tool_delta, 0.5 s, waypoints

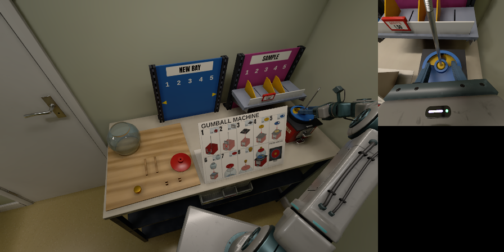R 597 583 617, -30 67 68, 92 0 40, 52. Base. Head 15 49. Camera 766, 0 75 66, 100 0 0

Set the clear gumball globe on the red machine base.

R522456442504500499500 B500500500 E500500
